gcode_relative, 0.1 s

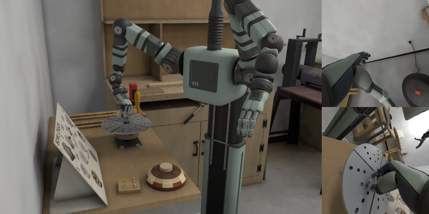R 228 -402 121, 23 1 -97, 0 100 1, 11, tips 13 23 104, 13 56 105, 5 36 62, -8 34 55. L 416 350 319, -1 1 -100, -98 -18 0, 81, tips 13 31 88, 18 -110 90, 4 -111 90, -11 -111 88. Base. Camera 1191 690 654, -71 -63 -32, -66 75 1

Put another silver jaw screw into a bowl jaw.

T1 G91 G1 X0.4 Y0.0 Z3.7 A0.0 B0.0 C0.0 S10.8
